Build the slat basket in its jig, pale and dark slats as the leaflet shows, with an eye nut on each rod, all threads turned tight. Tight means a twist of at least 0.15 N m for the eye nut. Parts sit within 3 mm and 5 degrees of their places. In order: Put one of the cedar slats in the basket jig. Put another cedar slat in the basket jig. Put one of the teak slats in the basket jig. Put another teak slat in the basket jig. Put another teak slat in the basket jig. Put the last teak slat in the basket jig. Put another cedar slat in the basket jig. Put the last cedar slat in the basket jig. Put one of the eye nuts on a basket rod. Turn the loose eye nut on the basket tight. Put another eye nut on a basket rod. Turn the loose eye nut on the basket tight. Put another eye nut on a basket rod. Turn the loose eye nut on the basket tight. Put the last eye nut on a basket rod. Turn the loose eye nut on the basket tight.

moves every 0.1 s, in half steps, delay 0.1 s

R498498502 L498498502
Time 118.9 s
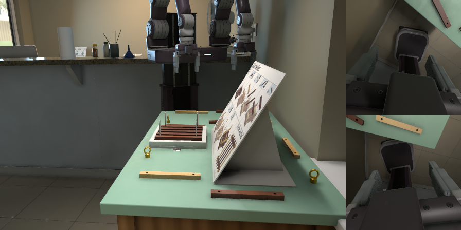C514 R516537604499600501404500471094e500418630 L587536610500600499404500470094e579420647

R498504502 L498504502
R500518502e502520498 L498518502e500520498
R500534502e500536500 L500534502e500536500
R498538500e498542502 L500538500e500540502
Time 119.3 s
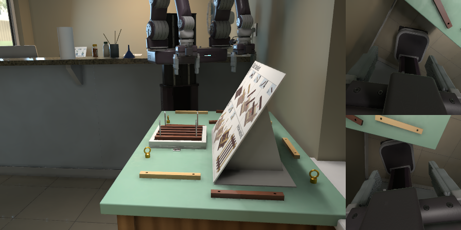C514 R516542604499600501404500471094e500422629 L587541610500600500404500470094e579425646

R498532502e497536505 L498532502e499536504
R498522502e498524502 L498520502e499524504
hold
hold
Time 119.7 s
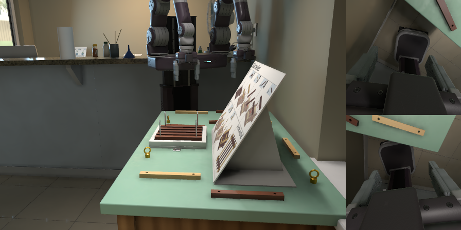C514 R515547604499600501404500471094e500427630 L587546610500600500404500470094e579430647

R500498502
hold
hold
B500499500
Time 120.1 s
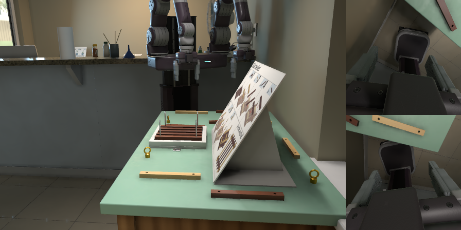C514 R516547604499600501404500471094e500427630 L587546610500600500404500470094e579430647

B500495501
B500488503
B500481505
B499474507
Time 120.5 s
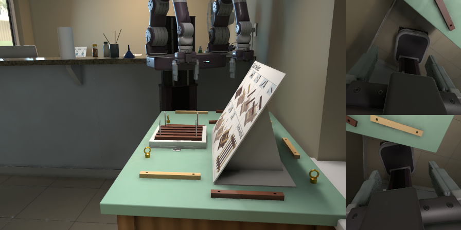C514 R513547603499600501404499471094e498427629 L585546609499600499405499470094e577430646

B499468509
B500463510
B500457511
B499452512
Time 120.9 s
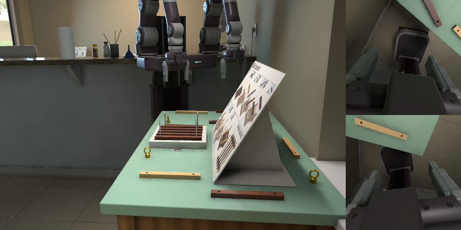C514 R501547599499600501405500468094e486427625 L572546607500600499406499467094e565430644

B499447514
B499443515
B500439516
B500436517
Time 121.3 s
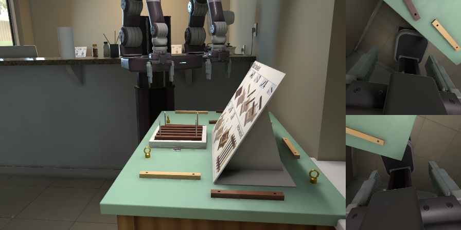C514 R479547590499600501407500463094e461427614 L549546601500600499407499462094e538430638

B499433517
B499431518
L497498503 B500430518
B500429518
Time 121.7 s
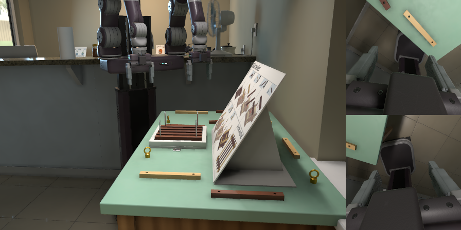C514 R455547578499600501409500458094e436427602 L525546594500600499410500457094e512430630

B499428519
B499429519
B500430518
B500432518
